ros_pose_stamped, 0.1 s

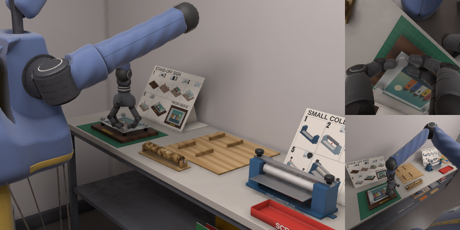R 592 95 61, 0 0 -100, -50 87 0, 25, tips 0 -24 158, 15 23 160, -15 23 160. Camera -678 -1639 766, 64 71 -29, 74 -67 1
pose: {position: {x: 0.5922, y: 0.0950, z: 0.0606}, orientation: {x: 0.258, y: -0.966, z: 0.002, w: 0.001}}
gripper: {position: 0.0246}
thumb: {thumb_x: 0.0000, thumb_y: -0.0243, thumb_z: 0.1583}
index: {index_x: 0.0152, index_y: 0.0229, index_z: 0.1598}
middle: {middle_x: -0.0152, middle_y: 0.0228, middle_z: 0.1603}

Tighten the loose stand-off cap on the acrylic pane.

pose: {position: {x: 0.5918, y: 0.0959, z: 0.0611}, orientation: {x: 0.462, y: -0.887, z: 0.001, w: 0.001}}
gripper: {position: 0.0247}
thumb: {thumb_x: 0.0000, thumb_y: -0.0238, thumb_z: 0.1582}
index: {index_x: 0.0152, index_y: 0.0223, index_z: 0.1606}
middle: {middle_x: -0.0152, middle_y: 0.0230, middle_z: 0.1602}
